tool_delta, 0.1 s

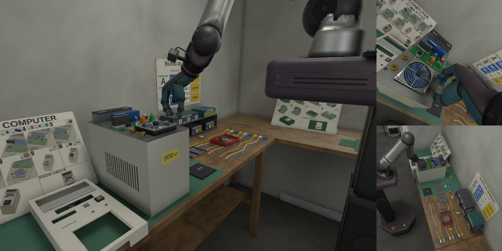R -46 133 652, 1 100 0, -76 0 65, 26, tips 15 26 125, 23 67 125, 6 67 126, -10 40 66, -22 39 58. Base. Camera 422, 0 26 97, 100 0 0

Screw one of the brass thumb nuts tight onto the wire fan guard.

R496499502500500500501t500500500i500500500m500500500r500500500l500500501 B500500500
